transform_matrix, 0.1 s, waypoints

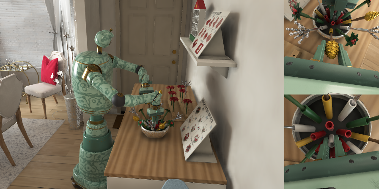R 514 -252 906, 0 0 -100, -88 -48 0, 15. L 452 -89 1003, 24 -65 -72, -93 -36 1, 31. Base. Camera 546 -1755 1691, -8 93 -35, 100 9 2
right matrix: 0.475 -0.880 0.002 0.514 -0.880 -0.475 -0.003 -0.252 0.004 -0.001 -1.000 0.906; gripper: 0.015
left matrix: 0.266 -0.934 0.239 0.452 -0.671 -0.357 -0.650 -0.089 0.692 0.012 -0.722 1.003; gripper: 0.031
base: 0.000 0.000 0.000

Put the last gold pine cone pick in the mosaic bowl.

right matrix: 0.472 -0.882 0.006 0.512 -0.882 -0.472 -0.004 -0.252 0.006 -0.004 -1.000 0.903; gripper: 0.000
left matrix: 0.265 -0.933 0.243 0.453 -0.668 -0.360 -0.651 -0.092 0.695 0.010 -0.719 0.998; gripper: 0.029
